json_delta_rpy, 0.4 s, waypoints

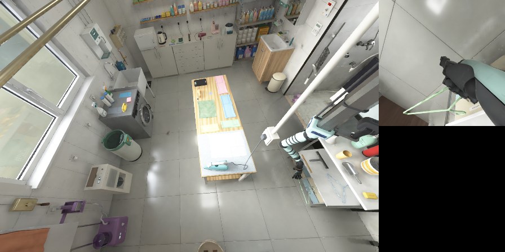R 295 -195 401, 67 -73 -14, -10 11 -99, 0, tips 54 100 78, 22 53 79, 5 53 81, -12 52 77, -29 49 72. Base. Camera -436 -1141 2382, -42 33 -84, 77 62 -14

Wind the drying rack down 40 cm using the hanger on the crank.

{"arm": {"position": {"x": -1.3, "y": 0.1, "z": -0.2}, "index": {"index_x": 0.0, "index_y": 0.0, "index_z": -1.0}, "middle": {"middle_x": 0.0, "middle_y": -0.6, "middle_z": -0.7}, "ring": {"ring_x": 0.0, "ring_y": -0.2, "ring_z": -0.3}, "little": {"little_x": 0.0, "little_y": 0.0, "little_z": -0.1}}, "base": {"forward": -55.6, "left": -1.1, "turn_left": 0.0}}
